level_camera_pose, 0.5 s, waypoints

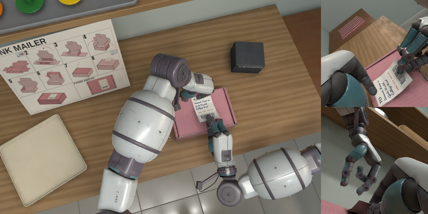R 194 900 211, -19 47 86, 7 -87 49, 0, tips 22 53 153, 25 69 155, 9 56 79. L 131 865 292, -9 100 -2, -97 -9 -22, 15, tips 21 -33 153, 23 -83 155, 9 -54 92. Camera 1007, 2 96 28, 100 -2 0
R549725303481547586507413549000t500500500i500500500m500500500 L533716323491600498403491478015t500500500i500500500m500500500

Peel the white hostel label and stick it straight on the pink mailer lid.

R548725303481547586507413548000t502510497i501490497 L537727324491600499403491478015
